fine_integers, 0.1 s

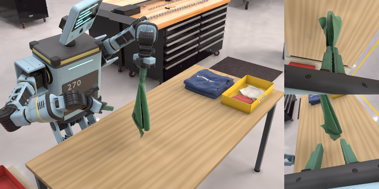R 486 -135 388, 5 84 -54, 100 -7 -1, 40. L 496 99 446, 1 -17 -98, 100 1 1, 2. Base. Camera 1406 -871 1138, -59 63 -51, 74 68 -2
48556,-13478,38845,-16781,-15594,-9038,4037,49622,9898,44619,21139,21366,-1761,197,0,0,0

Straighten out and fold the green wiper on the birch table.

48343,-14550,36379,-15653,-14544,-10077,4037,49628,9856,44726,21349,21583,-1443,0,-6,15,-1
